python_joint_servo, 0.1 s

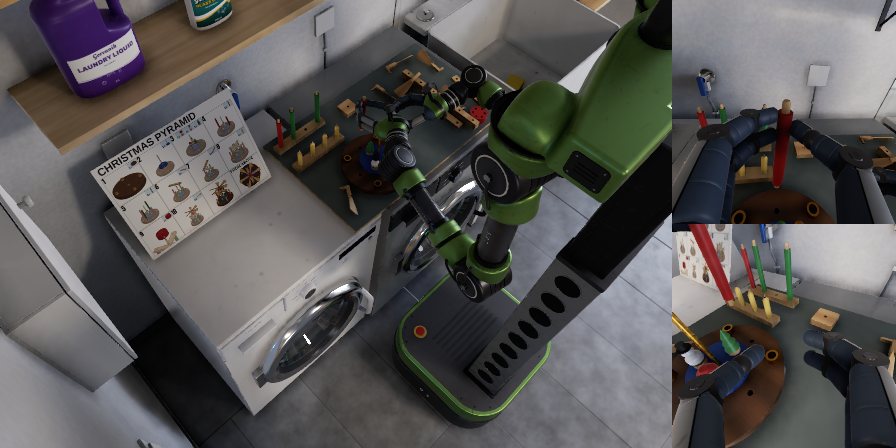R joints 2 -3 100 71 -86 25, 555 -55 973, 71 57 -42, 62 -78 0, 39, tips 0 -28 145, 12 27 147, -12 27 147. L joints -11 -13 116 66 -42 30, 579 65 1076, 98 -14 -12, -14 -99 -1, 9, tips 0 13 144, 12 -13 146, -12 -13 146. Torso joints 699. Base. Camera -115 857 2198, 36 -36 -86, -69 -72 1
right.servo_j([0.043, -0.060, 1.747, 1.236, -1.504, 0.436])
right.gripper.move(0.039)
right.move_thumb(0.000, -0.028, 0.145)
right.move_index(0.012, 0.027, 0.147)
right.move_middle(-0.012, 0.027, 0.147)
left.servo_j([-0.186, -0.230, 2.019, 1.156, -0.729, 0.524])
left.gripper.move(0.009)
left.move_thumb(0.000, 0.013, 0.144)
left.move_index(0.012, -0.013, 0.146)
left.move_middle(-0.012, -0.013, 0.146)
torso.move(0.699)
base.move(0.000, 0.000, 0.000)

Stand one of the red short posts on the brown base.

right.servo_j([0.043, -0.060, 1.745, 1.236, -1.504, 0.435])
right.move_index(0.012, 0.028, 0.147)
right.move_middle(-0.012, 0.028, 0.147)
left.servo_j([-0.184, -0.231, 1.863, 1.367, -0.702, 0.262])
left.gripper.move(0.000)
left.move_thumb(0.000, 0.001, 0.139)
left.move_index(0.012, -0.002, 0.142)
left.move_middle(-0.012, -0.001, 0.142)
